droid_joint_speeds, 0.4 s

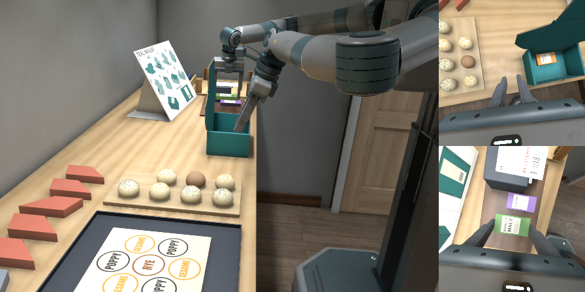R joints 73 51 -82 95 -111 92 -50, 626 -400 74, 1 -21 -98, -100 -6 0, 94. L joints 78 51 -87 126 63 -74 75, 568 192 139, 33 -17 -93, -6 -98 16, 28. Torso joints 775. Base. Camera 582 1232 489, 4 -93 -37, -100 -6 5

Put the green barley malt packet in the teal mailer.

[0.14, -0.14, -0.02, 0.55, 0.01, 0.11, -0.48, 0.28, 0.00, 0.00, 0.00, -0.01, 0.00, 0.00, 0.00, 0.78, 0.000, 0.000, 0.000, 0.000]
